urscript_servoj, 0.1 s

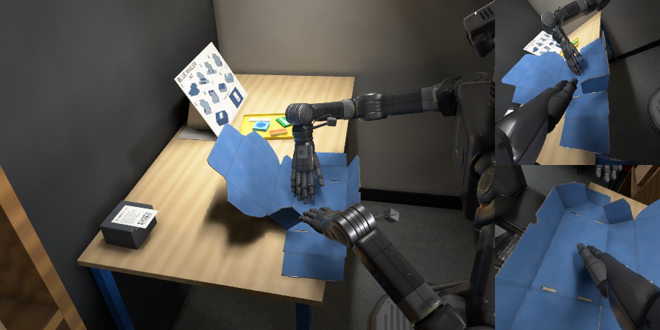R joints 70 26 -59 83 85 -98 -26, 467 -112 834, -30 -32 -90, 9 93 -36, 29, tips 55 104 74, 26 143 97, 4 153 102, -18 145 97, -40 123 85. L joints 25 61 -11 126 86 -72 -19, 387 229 883, 5 -10 -99, -50 86 -11, 30, tips 55 -104 74, 27 -143 97, 5 -154 102, -18 -145 97, -40 -123 85. Torso joints 223. Base. Camera 328 971 1649, 27 -78 -57, -96 -27 -9
servoj([1.2265, 0.4614, -1.0287, 1.4448, 1.4761, -1.7128, -0.4554]) # right
rq_move(177) # right
set_thumb([0.055, 0.104, 0.074]) # right
set_index([0.026, 0.143, 0.097]) # right
set_middle([0.004, 0.153, 0.102]) # right
set_ring([-0.018, 0.145, 0.097]) # right
set_little([-0.040, 0.123, 0.085]) # right
servoj([0.4281, 1.0658, -0.1849, 2.2013, 1.5085, -1.2639, -0.3301]) # left
rq_move(176) # left
set_thumb([0.055, -0.104, 0.074]) # left
set_index([0.027, -0.143, 0.097]) # left
set_middle([0.005, -0.154, 0.102]) # left
set_ring([-0.018, -0.145, 0.097]) # left
set_little([-0.040, -0.123, 0.085]) # left
set_torso([0.223])
set_base([0.000, 0.000, 0.0000])

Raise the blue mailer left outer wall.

servoj([1.2365, 0.4327, -1.0782, 1.4111, 1.4489, -1.7588, -0.4441]) # right
rq_move(216) # right
set_thumb([0.056, 0.103, 0.074]) # right
set_middle([0.002, 0.132, 0.120]) # right
set_ring([-0.018, 0.145, 0.098]) # right
servoj([0.1005, 1.1110, 0.1133, 2.1867, 1.6614, -1.2096, -0.5563]) # left
rq_move(177) # left
set_thumb([0.056, -0.104, 0.075]) # left
set_middle([0.005, -0.155, 0.101]) # left
set_base([0.000, 0.000, 0.0001])
